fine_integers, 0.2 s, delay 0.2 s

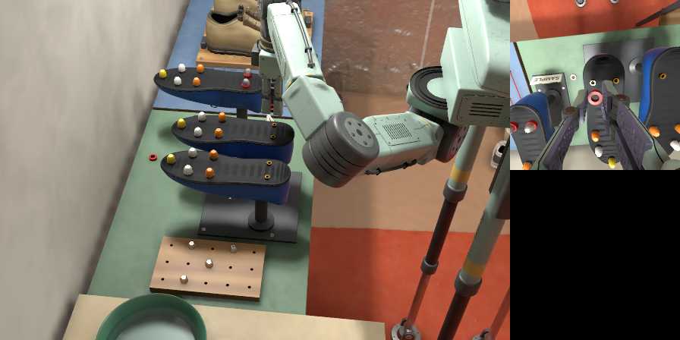R 558 -67 998, 1 1 -100, 9 100 1, 18. Base. Camera 467 1027 1869, 9 -71 -70, -99 -12 0
55799,-6734,99789,1404,31326,96,1848,0,0,0

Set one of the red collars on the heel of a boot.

55439,-7081,98989,1404,31385,-26,1516,-7,7,1
